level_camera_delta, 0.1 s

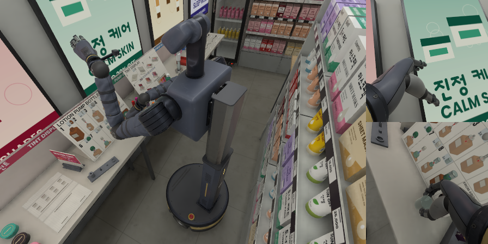R -361 870 818, 0 100 0, -98 0 -18, 36, tips 15 20 125, 24 71 126, 6 72 126, -10 40 66, -21 39 60. L -485 364 872, -39 41 83, 50 85 -19, 96, tips 15 12 123, 21 -106 124, 4 -106 125, -13 -107 122, -28 -104 102. Base. Camera 1731, -2 72 69, 100 3 0

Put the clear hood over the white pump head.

R500501500500500500485t500506499i500498499m500498499r500500500l500500499 L500500500 B500500500
